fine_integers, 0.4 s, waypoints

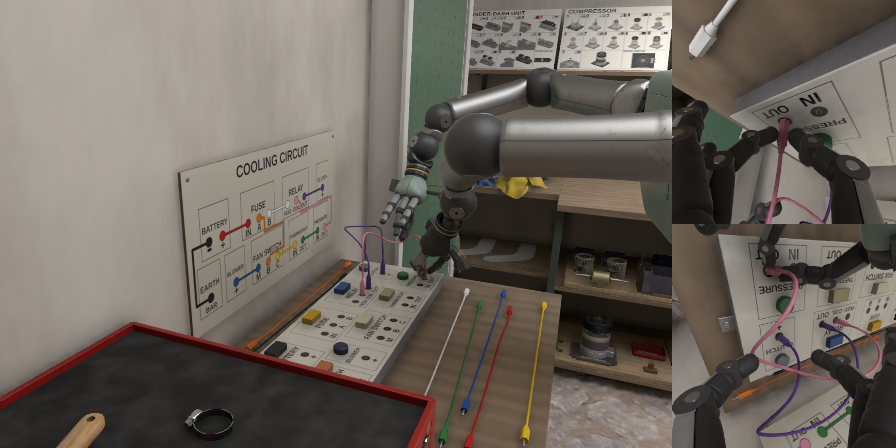R 614 -245 128, 14 47 -87, 6 88 48, 51, tips 0 -34 143, 23 96 135, 0 34 146, -23 95 135. L 536 -195 56, 30 -41 -86, 72 69 -8, 8, tips 0 13 144, 23 -79 145, 0 -13 147, -23 -77 145. Base. Camera 381 1023 544, 29 -91 -29, -95 -30 1
61380,-24483,12791,1341,29237,7440,5089,0,-3413,14307,2303,9579,13492,0,3446,14574,-2303,9504,13514,53635,-19537,5613,10126,24597,-3852,828,0,1296,14435,2303,-7919,14494,0,-1302,14650,-2303,-7726,14491,0,0,0

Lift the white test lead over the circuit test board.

61368,-24493,13301,1362,29740,5217,7128,0,-4515,14439,2303,10250,12929,0,4400,14641,-2303,10260,12916,51255,-15923,11688,10123,24594,-3853,2139,0,2057,14487,2303,-9529,13492,0,-1944,14678,-2303,-9337,13637,2,1,1
